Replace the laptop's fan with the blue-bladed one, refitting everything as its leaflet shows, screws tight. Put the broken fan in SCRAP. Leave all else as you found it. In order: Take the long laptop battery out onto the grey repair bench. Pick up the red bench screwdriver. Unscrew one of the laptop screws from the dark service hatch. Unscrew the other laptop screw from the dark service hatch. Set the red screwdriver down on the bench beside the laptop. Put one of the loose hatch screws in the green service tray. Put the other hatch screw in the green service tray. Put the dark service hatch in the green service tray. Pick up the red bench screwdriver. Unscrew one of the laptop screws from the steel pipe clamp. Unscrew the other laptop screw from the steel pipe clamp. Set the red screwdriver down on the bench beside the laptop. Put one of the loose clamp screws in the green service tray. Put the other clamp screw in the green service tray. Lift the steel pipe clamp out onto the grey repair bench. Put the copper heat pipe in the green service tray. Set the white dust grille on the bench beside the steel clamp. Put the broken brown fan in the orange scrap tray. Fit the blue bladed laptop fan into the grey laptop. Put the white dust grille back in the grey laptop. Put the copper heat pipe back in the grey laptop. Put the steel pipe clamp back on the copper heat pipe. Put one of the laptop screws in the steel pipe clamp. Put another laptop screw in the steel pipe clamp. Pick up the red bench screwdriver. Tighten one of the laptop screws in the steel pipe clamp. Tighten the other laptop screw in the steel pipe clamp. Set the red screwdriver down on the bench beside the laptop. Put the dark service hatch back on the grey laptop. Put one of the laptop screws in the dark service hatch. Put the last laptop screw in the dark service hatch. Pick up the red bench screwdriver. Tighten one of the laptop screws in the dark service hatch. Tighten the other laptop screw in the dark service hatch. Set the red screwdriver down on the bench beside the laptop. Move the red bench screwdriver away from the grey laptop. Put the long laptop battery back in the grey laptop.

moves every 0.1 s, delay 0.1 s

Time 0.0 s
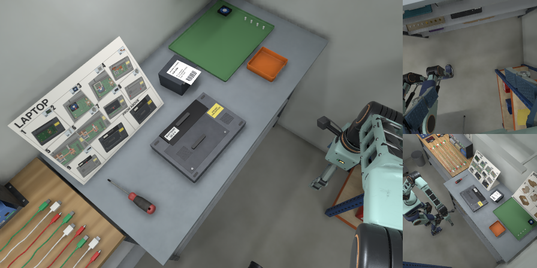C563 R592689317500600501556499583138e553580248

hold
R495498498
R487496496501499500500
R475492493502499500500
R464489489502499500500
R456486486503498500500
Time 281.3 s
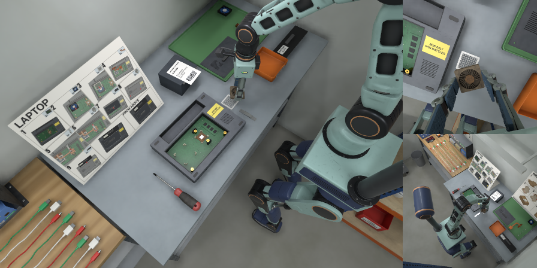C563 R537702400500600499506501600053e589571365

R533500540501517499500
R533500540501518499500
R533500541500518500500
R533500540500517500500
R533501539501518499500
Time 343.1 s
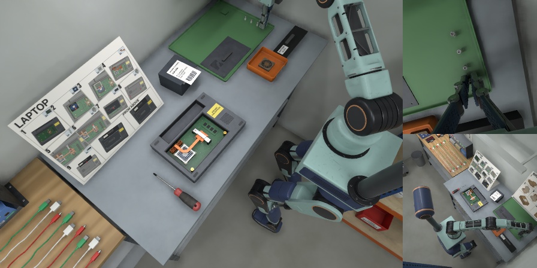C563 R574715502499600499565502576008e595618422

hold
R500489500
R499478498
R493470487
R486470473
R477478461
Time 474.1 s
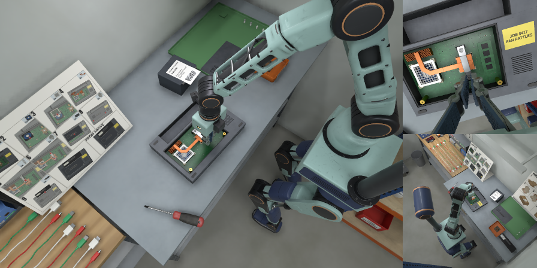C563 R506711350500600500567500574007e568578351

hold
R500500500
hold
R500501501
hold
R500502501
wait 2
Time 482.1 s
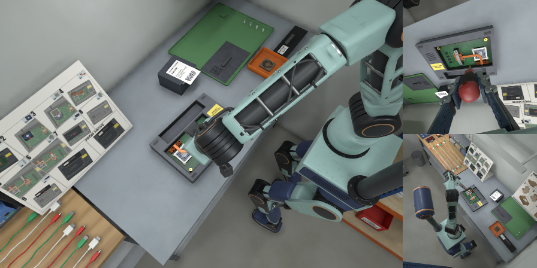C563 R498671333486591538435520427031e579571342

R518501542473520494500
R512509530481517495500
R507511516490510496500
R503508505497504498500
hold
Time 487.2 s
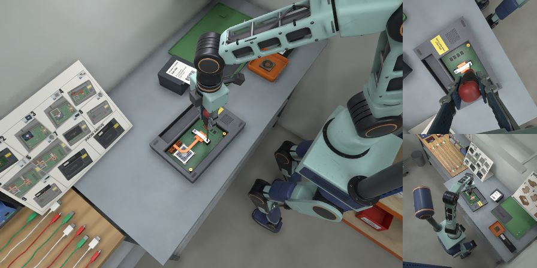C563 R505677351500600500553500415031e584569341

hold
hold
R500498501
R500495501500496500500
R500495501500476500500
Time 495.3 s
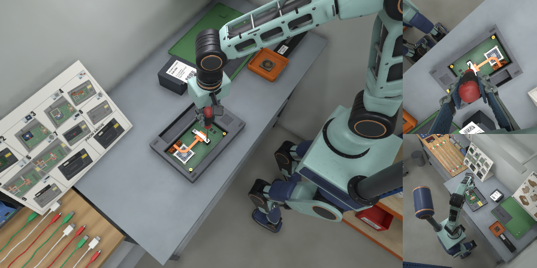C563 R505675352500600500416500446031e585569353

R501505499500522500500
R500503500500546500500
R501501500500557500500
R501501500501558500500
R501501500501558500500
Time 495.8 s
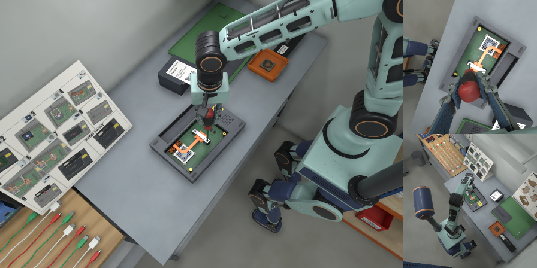C563 R505677352500600500400500506031e585569352

R500501500501559500500
R500501500500558500500
R500501499501557500500
R500501499501557501500
R500501499501559501500
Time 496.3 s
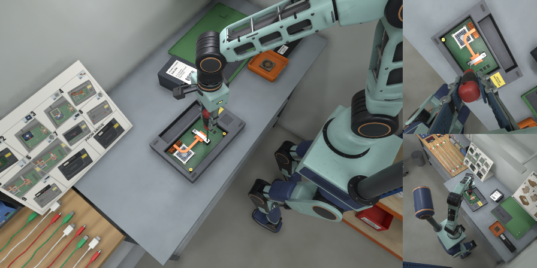C563 R506677351501600500458500591031e585569349

R500501500500559501500
R499501500500558500500
R499501500501558500500
R499501500501558500500
R500501500501559501500
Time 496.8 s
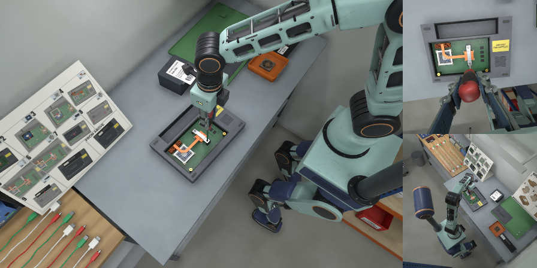C563 R506677351501600500561500579031e584569346

R499501500501558501500
R499501500501557500500
R499501501501557500500
R500501501501558500500
R500501501501558500500
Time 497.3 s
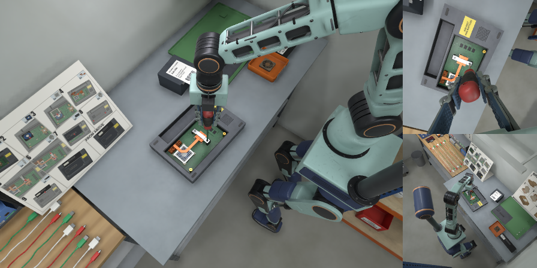C563 R505677351500600500599500483031e584569343

R500501501501558500500
R500501501501553500500
R500501501501534500500
R500501500501512500500
hold
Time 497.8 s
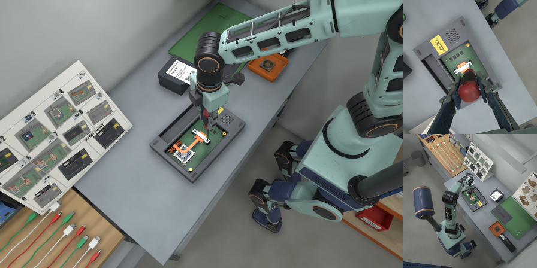C563 R505677351500600500553500415031e584569340

hold
R500498501
R500495500500496500500
R500494500500476499500
R500497499500453499500
R500500499499444500500
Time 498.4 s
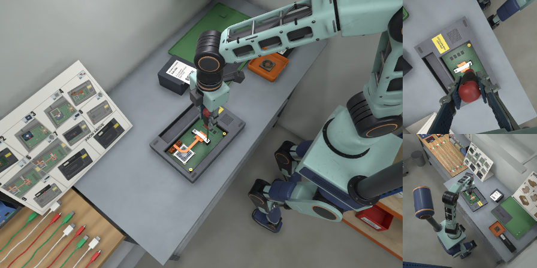C563 R505675351500600500564500423031e584569340

R501500500499443500500
R501499500499442500500
R501500499500443500500
R501500500500443500500
R501500500500442500500
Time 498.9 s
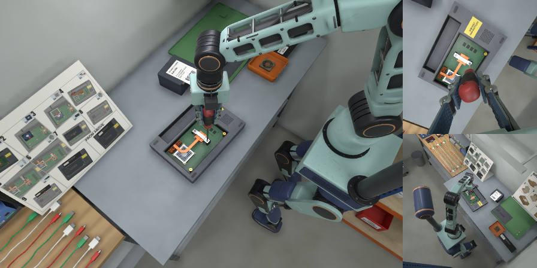C563 R505675351500600500598500519031e585569343

R501500501499442500500
R501500501499443499500
R500500501500443499500
R500500501500443500500
R500500501499442500500
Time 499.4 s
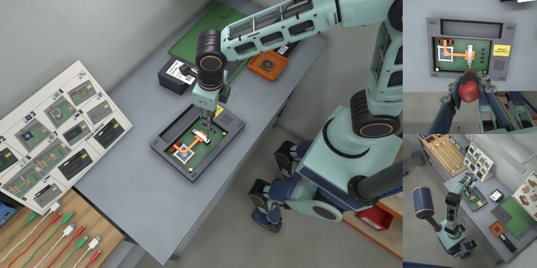C563 R506675351501600500529500596031e585569346

R500499501499443500500
R499500501500443500500
R500500500500443500500
R500500500500443500500
R499499501499443500500
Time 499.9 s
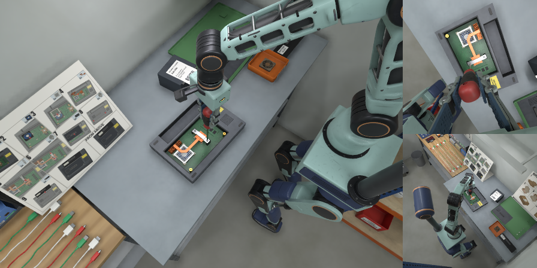C563 R506675352500600500429500570031e585569349

R499499501499442500500e499501503
R499500501500442500500
R499500499500442500500
R499500500500447500500
R499503500500467500500
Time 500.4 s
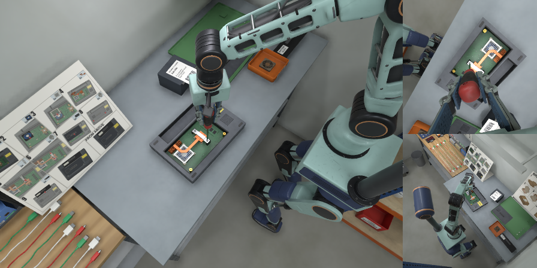C563 R505675352500600500405500469031e585569352

R500506500500492500500
R501505500500522500500
R501502500500546500500
R501501500500556500500
R501501500501557500500
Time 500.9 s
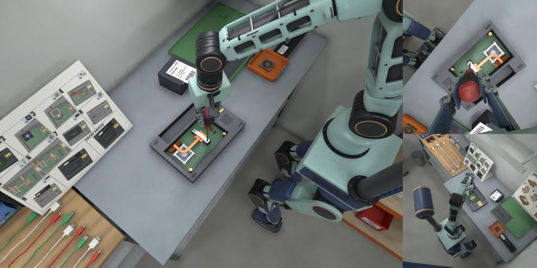C563 R505677352500600500403500475031e585569352

R501501500501558500500
R501501500501558500500
R500501500500558500500
R500501499501558500500
R500501499501557500500
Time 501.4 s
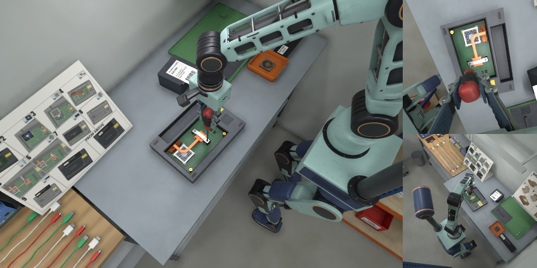C563 R506677352500600499432501574031e585569349

R500501499501558500500
R500501500501557501500
R500501500501558500500
R499501500501558500500
R499501500501558500500
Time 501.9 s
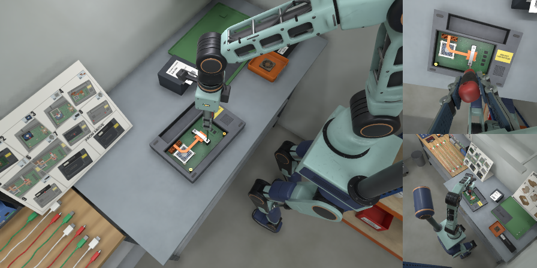C563 R506677351500600500533500594031e585569346

R499501500501558500500
R499501500501557500500
R499501501501558500500
R500501501501558500500
R500501501501558500500
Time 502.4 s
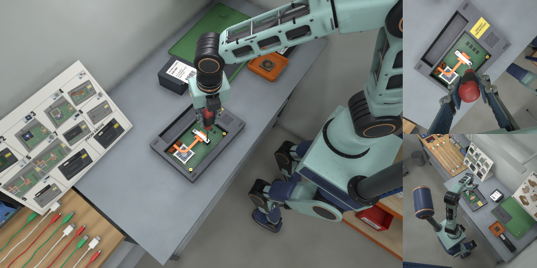C563 R505677351500600499599500515031e584569343

R500501500501557500500
R500501501501558500500
R500501501501554499500
R500501500501533499500
R500501500
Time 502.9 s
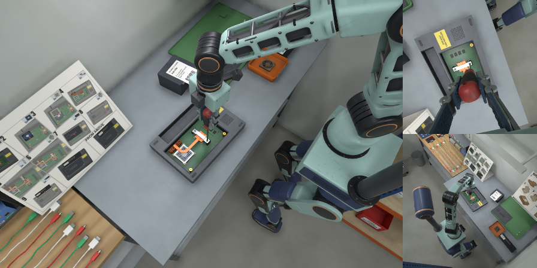C563 R505677351500600499561500421031e584569340

hold
R500501501500500500500
R500501500
hold
hold
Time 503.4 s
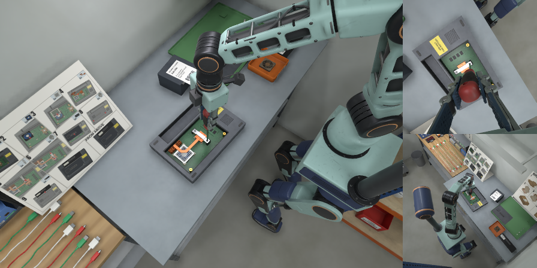C563 R505677351500600499552500415031e584569340

R500498500
R499495500500495500500
R499494499500475499500
R500497499500454499500
R501500500500445500500
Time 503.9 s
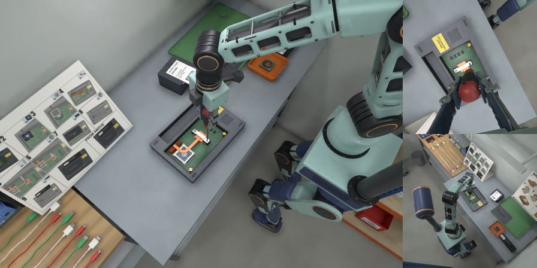C563 R505675351500600500565500424031e584569340

R501500500499443500500
R501499499499442500500
R501500499499443500500
R502500500500442500500
R501500501500442500500
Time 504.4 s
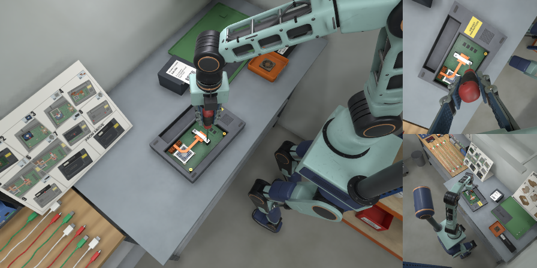C563 R505675350500600500598500520031e585569343

R501500501499443500500
R501500501499442500500
R501500501500442500500
R500499501500443500500
R500500501500442500500
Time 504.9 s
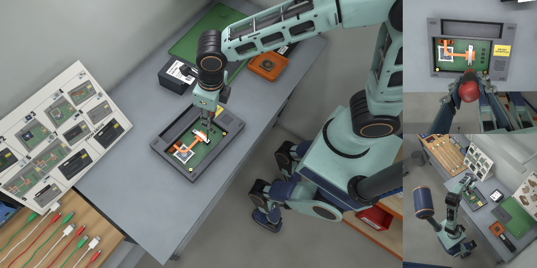C563 R506676351500600500529500596031e586569346

R500500502500442500500e500500502
R500500501500442499500
R499499500500443499500
R499500501499442500500
R499500501499442500500
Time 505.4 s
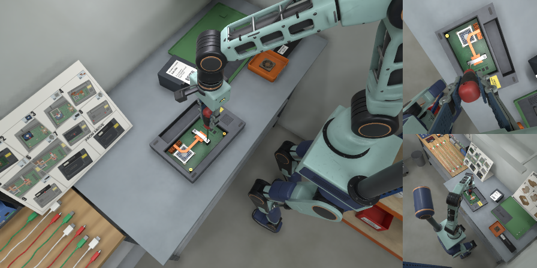C563 R506675352501600500429500570031e585569348

R499500501500443500500
R499499500500443500500
R499500500499442500500
R499500500499447500500
R499503500500467500500
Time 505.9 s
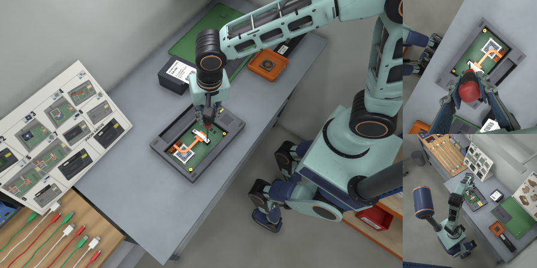C563 R505675352500600500405500469031e585569352

R500506500500492500500
R501505500500522500500
R501502501500546501500
R501501500501556500500
R501501500501558500500
